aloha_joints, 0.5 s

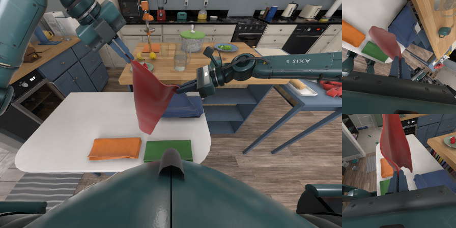R joints 110 47 -118 109 -28 25 -68, 468 -36 1133, 15 86 -49, 99 -12 9, 3. L joints 85 40 -49 101 91 -99 -88, 485 137 1246, 28 -39 -88, 45 -75 48, 4. Torso joints 476. Base. Head 0 49. Camera 107 0 1401, 66 0 -75, 0 -100 0
[1.488, 0.698, -0.858, 1.771, 1.588, -1.733, -1.539, 0.04, 1.912, 0.828, -2.055, 1.902, -0.485, 0.433, -1.195, 0.03, 0.476, 0.000, 0.000, 0.000, 0.001, 0.852]

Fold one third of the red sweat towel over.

[1.478, 0.711, -0.870, 1.790, 1.556, -1.722, -1.278, 0.00, 2.174, 0.732, -2.240, 1.913, -0.566, 0.436, -1.003, 0.04, 0.476, 0.000, 0.000, 0.000, 0.001, 0.851]
